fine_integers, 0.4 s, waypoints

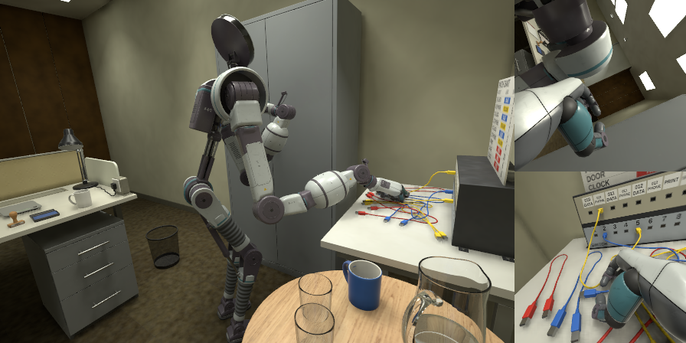R 704 -445 785, 62 28 -73, 42 -91 1, 9, tips 24 37 133, 27 79 135, 9 54 93. L 313 237 1276, 17 97 18, 98 -18 1, 7, tips 24 -39 133, 26 -78 136, 9 -54 93. Base. Camera -336 -1247 1251, 38 89 -24, 91 -40 -7
70405,-44535,78501,-27273,-5991,-10772,890,2436,3736,13286,2658,7912,13521,859,5419,9280,31340,23710,127586,-11836,-10073,-14376,688,2377,-3864,13303,2646,-7752,13551,885,-5431,9315,0,0,0

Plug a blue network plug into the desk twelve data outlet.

71822,-43530,77925,-27112,-6025,-10797,867,2428,3765,13285,2656,7890,13524,859,5416,9315,31413,23623,127554,-11839,-10068,-14372,658,2403,-3964,13290,2644,-7736,13481,886,-5437,9238,-8,10,10
